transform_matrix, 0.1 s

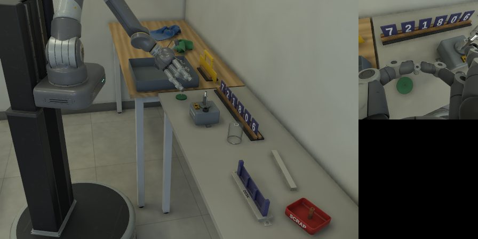R 503 317 136, 81 -4 -59, -2 -100 3, 8, tips 0 -19 157, 30 98 175, 0 13 160, -30 98 175. Base. Camera 590 -1248 829, -6 86 -51, 99 10 4
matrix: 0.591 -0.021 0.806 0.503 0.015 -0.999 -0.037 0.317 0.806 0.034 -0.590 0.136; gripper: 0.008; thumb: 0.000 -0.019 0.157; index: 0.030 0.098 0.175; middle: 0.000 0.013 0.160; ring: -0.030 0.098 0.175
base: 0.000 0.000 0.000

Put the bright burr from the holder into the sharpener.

matrix: 0.587 -0.165 0.792 0.517 -0.069 -0.986 -0.154 0.292 0.806 0.035 -0.590 0.162; gripper: 0.000; thumb: 0.000 -0.014 0.155; index: 0.030 0.097 0.176; middle: 0.000 0.004 0.155; ring: -0.030 0.095 0.176
